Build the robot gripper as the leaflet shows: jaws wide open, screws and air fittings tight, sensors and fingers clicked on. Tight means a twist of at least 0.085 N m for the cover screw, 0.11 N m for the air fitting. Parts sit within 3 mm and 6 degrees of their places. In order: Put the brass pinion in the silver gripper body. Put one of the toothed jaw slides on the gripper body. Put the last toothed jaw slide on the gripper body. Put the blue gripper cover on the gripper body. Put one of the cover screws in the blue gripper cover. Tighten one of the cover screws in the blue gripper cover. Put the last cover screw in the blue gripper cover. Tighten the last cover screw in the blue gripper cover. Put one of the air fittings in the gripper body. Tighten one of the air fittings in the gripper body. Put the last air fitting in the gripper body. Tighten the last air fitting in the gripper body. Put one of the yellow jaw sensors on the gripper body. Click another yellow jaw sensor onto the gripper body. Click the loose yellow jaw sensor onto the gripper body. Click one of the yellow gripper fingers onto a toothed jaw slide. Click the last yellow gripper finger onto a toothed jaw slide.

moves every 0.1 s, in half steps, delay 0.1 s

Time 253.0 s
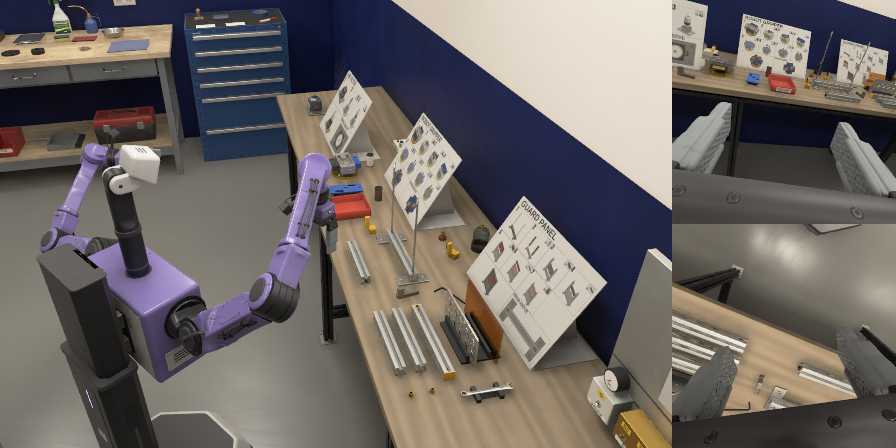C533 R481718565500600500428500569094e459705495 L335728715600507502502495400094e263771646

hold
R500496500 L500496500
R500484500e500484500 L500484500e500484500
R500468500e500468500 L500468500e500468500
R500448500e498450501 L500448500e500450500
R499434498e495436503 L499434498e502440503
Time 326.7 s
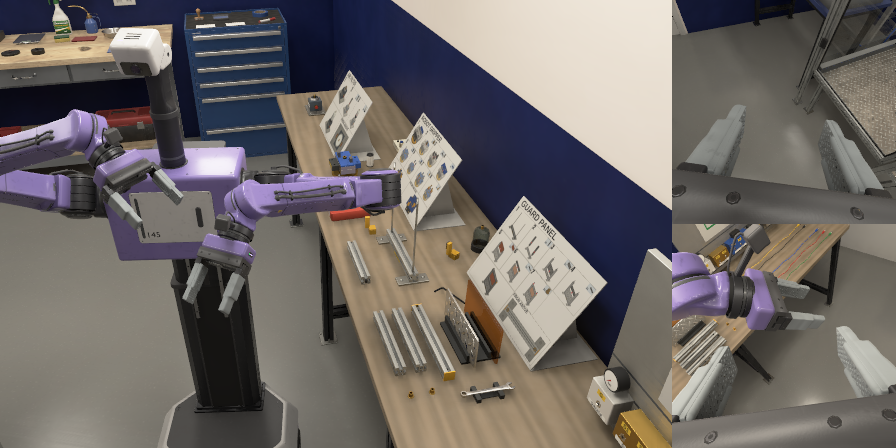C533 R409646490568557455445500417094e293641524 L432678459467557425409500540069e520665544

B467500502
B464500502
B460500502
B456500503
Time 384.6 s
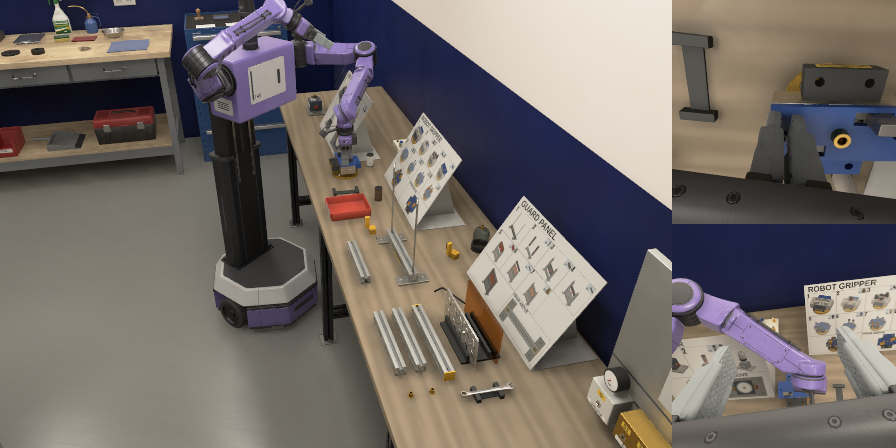C533 R488645776579557523527500404094e387641709 L503766774500600500496500600009e526679848

hold
hold
hold
hold
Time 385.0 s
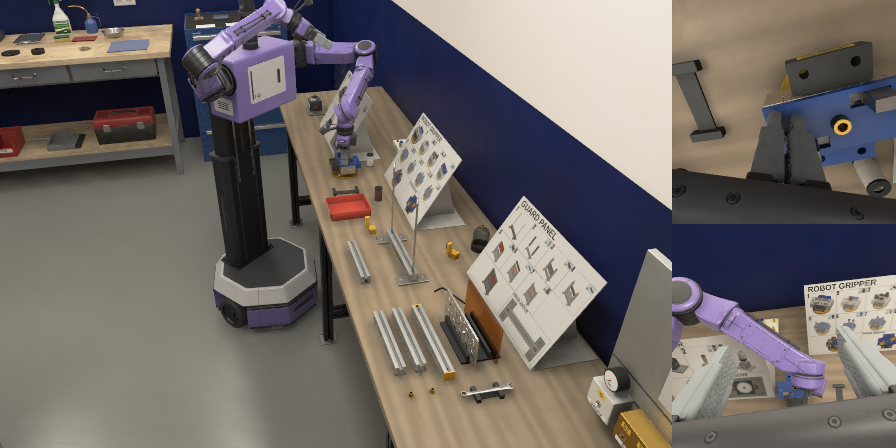C533 R488646776579557523527500404094e387641708 L503766774500600500523500597008e526678848

L500500500500500500510
L500500500500500500506
hold
hold
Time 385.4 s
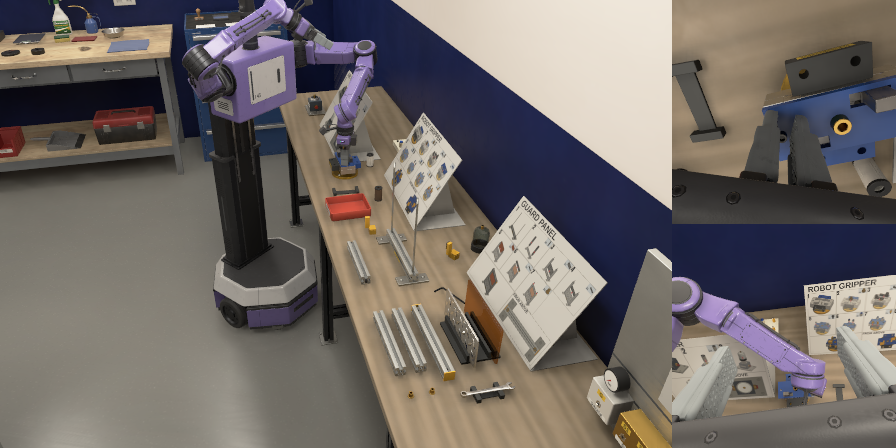C533 R488646776579557523527500404094e387641708 L503766774500600500523500597014e526678848

L500496500
L500472500
L502444499
L507414493500494500500
L516396484500488500500
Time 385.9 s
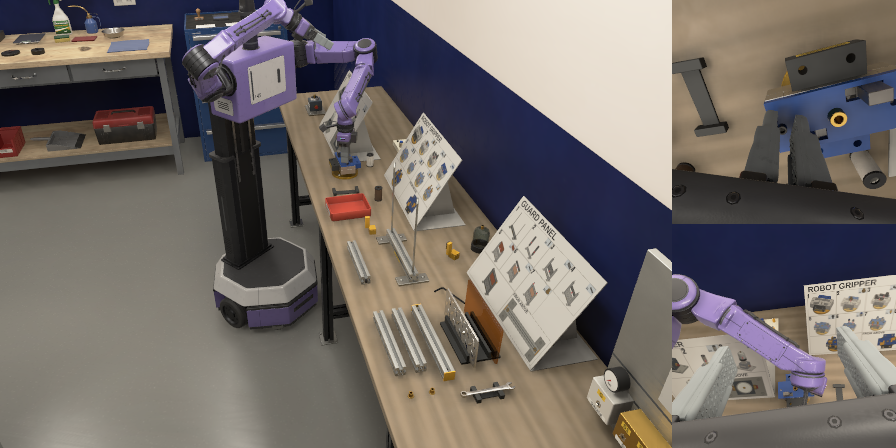C533 R488646776579557523527500404094e387641708 L503762774500600500523500597014e526676848

L531384470501476502500
L545380456501466504503
L561378443502452506500
L577378439501442509500
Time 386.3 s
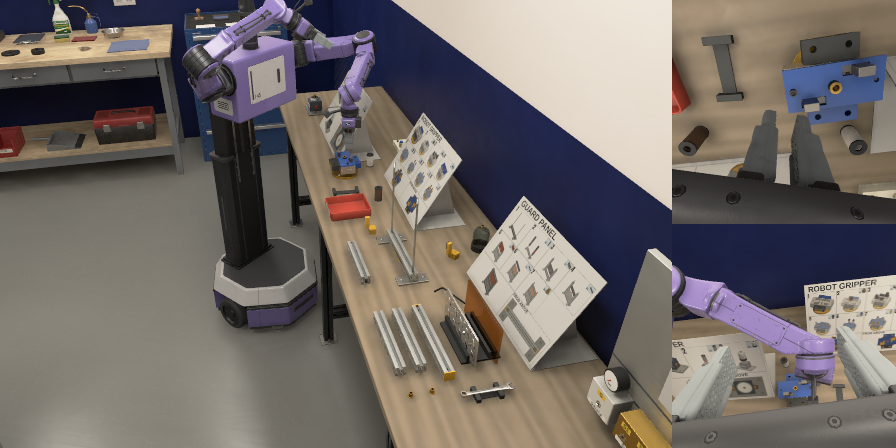C533 R488646776579557523527500404094e387641708 L508744770499600500511500599017e525669849

L599388461499434510500
L618402496498434511503
L625430544497438509500
L627454583497446509500
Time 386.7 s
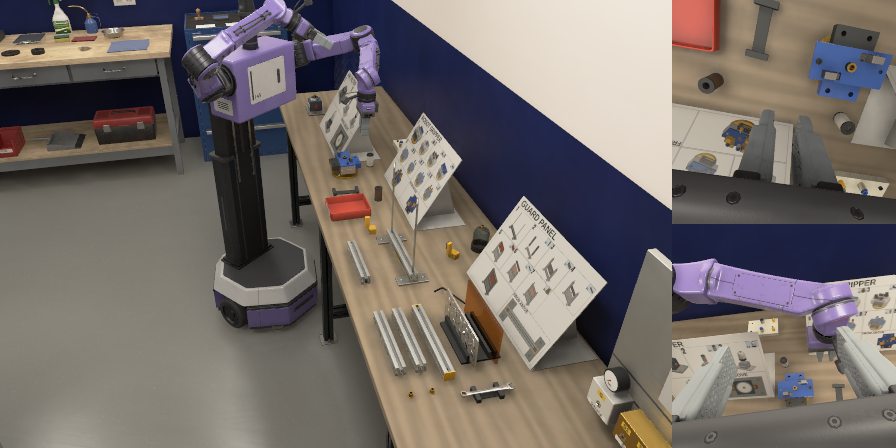C533 R488646776579557523527500404094e387641708 L523727764494600499477500597020e524663848

L619480613498456508500
L610498629497462507503
L599516638499462503500
L591530641500458500500e497530622
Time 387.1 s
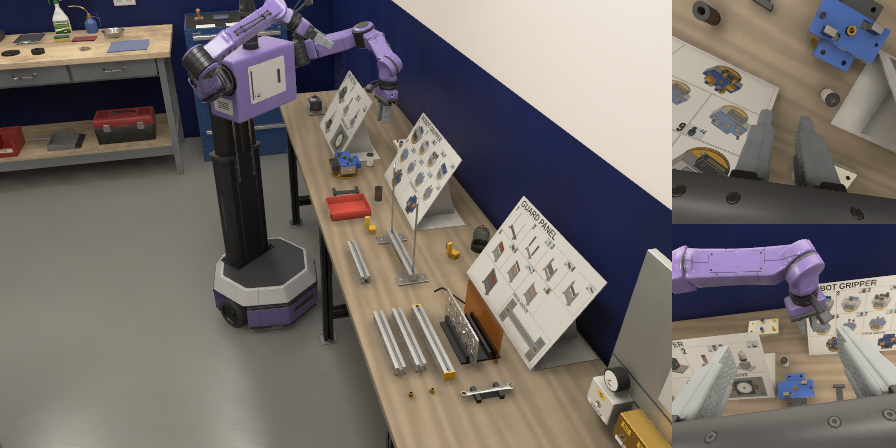C533 R488646776579557523527500404094e387641708 L540724778490599495456500590023e526663862

L582544645503450498500e490538619
L574558648506444494500
L563574648509436492500
L553586648514430488503
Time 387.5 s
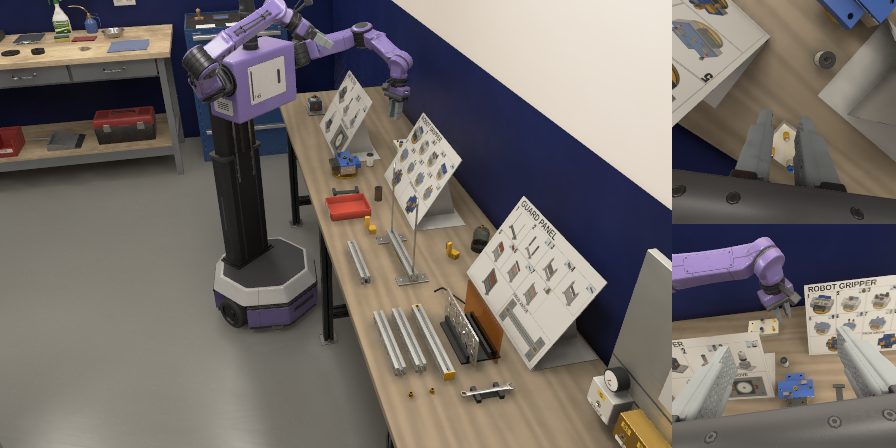C533 R488646776579557523527500404094e387641709 L554730803493600493432500574023e525668881

L540596644518424488500
L531604640521418488500
L523610639525416491500
L519612636526416492500
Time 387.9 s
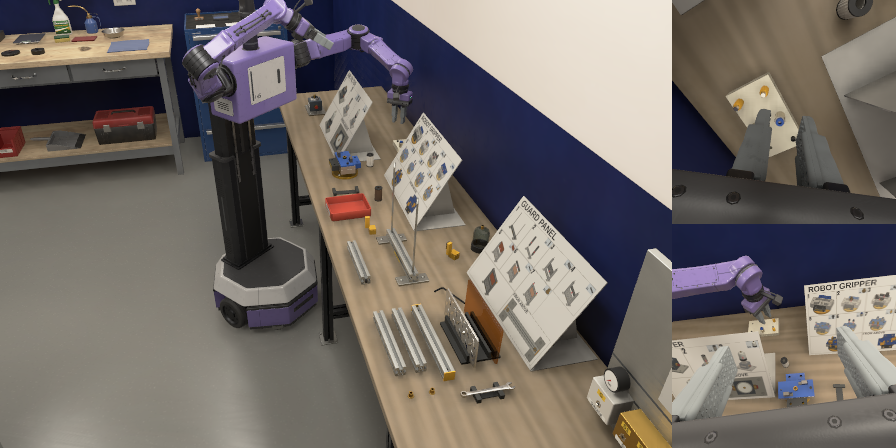C533 R488646776579557523527500404094e387641709 L561745825500600501409500540026e520674895

L514610630526418495500
L510606620524424496500
L507592597521438498500
L504574572516454499500
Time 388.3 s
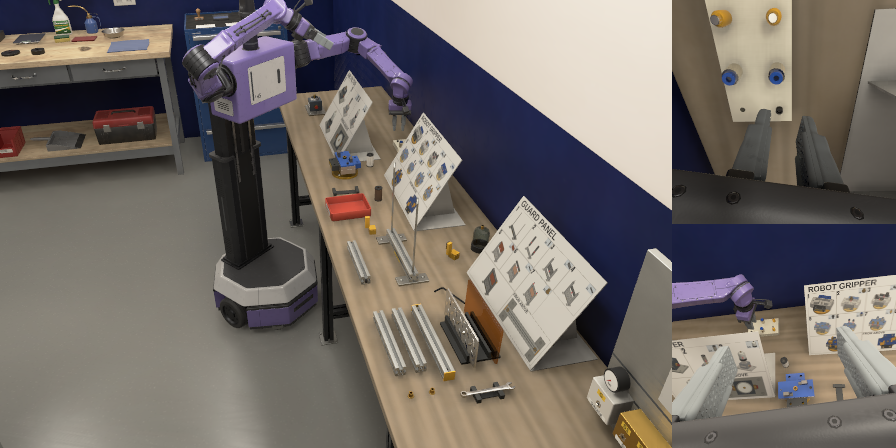C533 R488646776579557523527500404094e387641709 L563762845499599514400499498026e518679901

L503548544
L502526521
hold
L499504503500498500500
